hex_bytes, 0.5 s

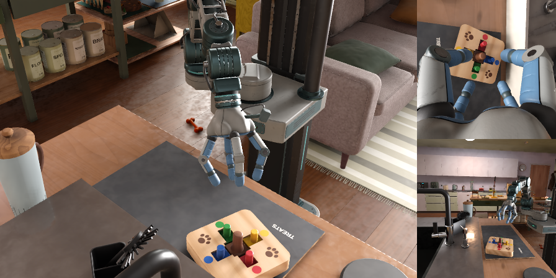R 66 705 814, 11 84 -54, -99 4 -14, 75, tips 0 -47 157, 47 0 157, 0 47 158, -47 0 157. Camera 1712, 0 59 81, 100 0 0

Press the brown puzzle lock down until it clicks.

done
